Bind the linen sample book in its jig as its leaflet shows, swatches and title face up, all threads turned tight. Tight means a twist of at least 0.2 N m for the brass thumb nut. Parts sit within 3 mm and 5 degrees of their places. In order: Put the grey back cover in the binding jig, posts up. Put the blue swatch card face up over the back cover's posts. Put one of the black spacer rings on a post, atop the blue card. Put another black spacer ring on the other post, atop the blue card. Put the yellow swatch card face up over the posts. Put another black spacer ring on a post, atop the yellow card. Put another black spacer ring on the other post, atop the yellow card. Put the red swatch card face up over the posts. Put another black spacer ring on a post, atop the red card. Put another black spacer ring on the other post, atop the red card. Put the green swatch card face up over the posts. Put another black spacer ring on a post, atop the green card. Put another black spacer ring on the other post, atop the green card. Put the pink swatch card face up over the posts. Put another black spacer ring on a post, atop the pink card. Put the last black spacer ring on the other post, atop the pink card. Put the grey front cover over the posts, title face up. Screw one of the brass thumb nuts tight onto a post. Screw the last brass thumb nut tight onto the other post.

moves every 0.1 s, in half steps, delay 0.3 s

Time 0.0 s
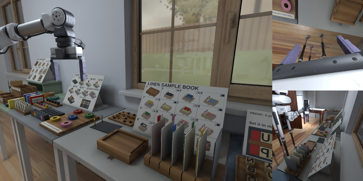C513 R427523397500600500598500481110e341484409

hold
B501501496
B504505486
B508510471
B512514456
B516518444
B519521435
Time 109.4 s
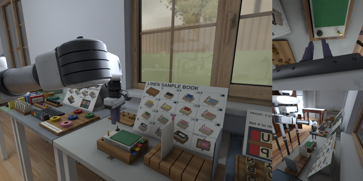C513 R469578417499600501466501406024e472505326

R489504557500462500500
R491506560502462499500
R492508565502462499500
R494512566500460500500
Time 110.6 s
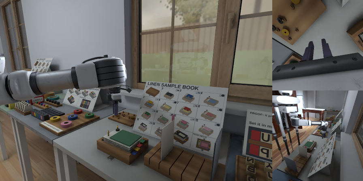C513 R465583455499600500544500410024e475514367

R501516575502462499500
R501516575502462499500
R501514575502462499500
R500514574502462499500
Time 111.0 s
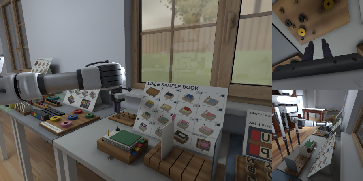C513 R465586471499600500567501426024e471518382

R500514571502464499500
R500512558500470497500
R501510541502478499500
R503506521
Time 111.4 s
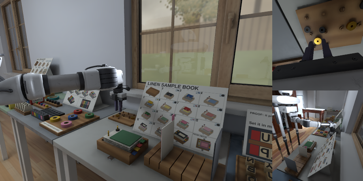C513 R465590486499600500585501447024e463522397

hold
hold
R498498501
R498502501
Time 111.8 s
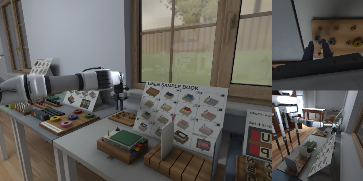C513 R465591493500600500591500458024e459524403

R498512501
R500526500
R500528500
R500524500
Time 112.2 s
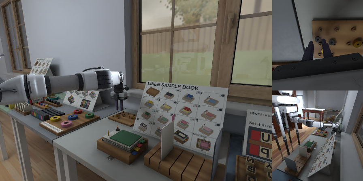C513 R465593493500600500591500458024e459524403

R500516500
R500510500
hold
R500502500
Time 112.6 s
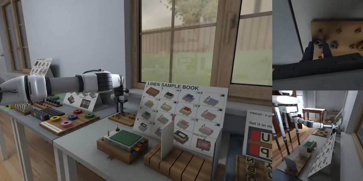C513 R465597493500600500591500458024e459526403

R500500500500500500490
R500502500
hold
hold
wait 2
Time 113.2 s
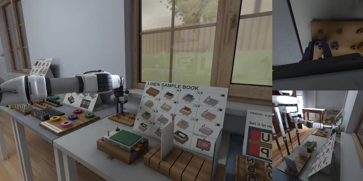C513 R465598493500600500591500458020e459527403

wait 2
R499476496500502500500
R500456487500506500500
R502456462500518500500
R502474438498530501500
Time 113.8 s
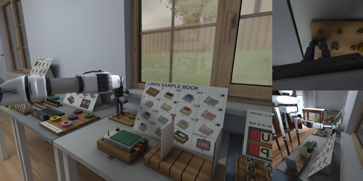C513 R465597493500600500591500457019e459526403

R503482426498538501500
R502484425498540501500
R502484425498538501500
R502486422498538501500
